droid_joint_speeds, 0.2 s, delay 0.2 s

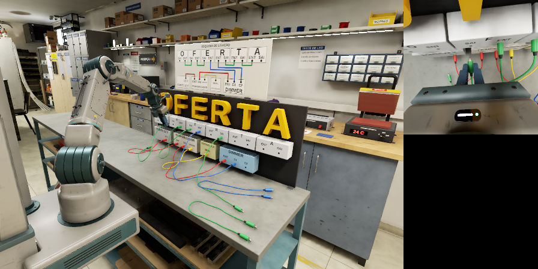R joints -50 40 -30 78 7 44 27, 663 307 1032, 43 -2 -90, -3 -100 1, 12. Torso joints 520. Base. Camera -177 -680 1363, 73 61 -29, 65 -76 2

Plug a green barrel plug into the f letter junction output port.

[0.01, 0.01, 0.01, -0.01, 0.01, 0.00, -0.01, 1.00, 0.000, 0.000, 0.000, 0.00]
